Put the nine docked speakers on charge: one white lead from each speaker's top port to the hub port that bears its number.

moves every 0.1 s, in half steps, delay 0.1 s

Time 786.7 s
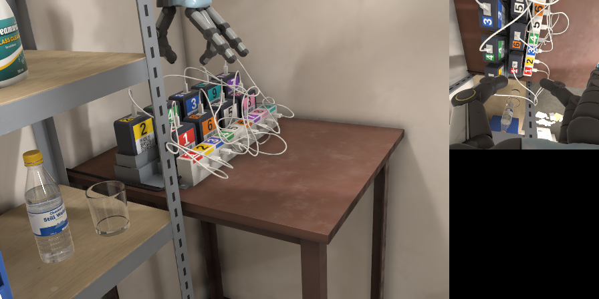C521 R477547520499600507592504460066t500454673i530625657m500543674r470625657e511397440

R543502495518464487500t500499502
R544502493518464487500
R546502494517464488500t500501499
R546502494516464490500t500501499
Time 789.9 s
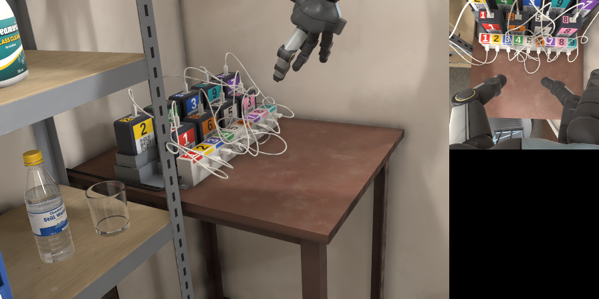C521 R532557518458587526552500585070t500452674i530625657m500545677r470625657e553382498

hold
hold
hold
hold
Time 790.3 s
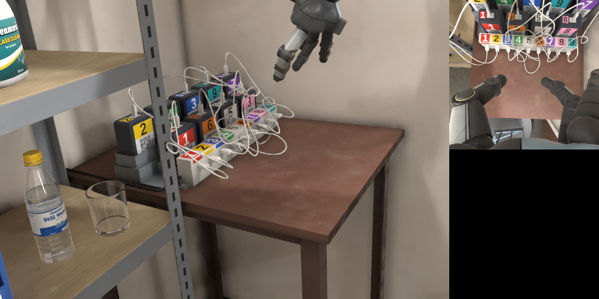C521 R532557518458587526552500585070t500452674i530625657m500545677r470625657e553382498

done
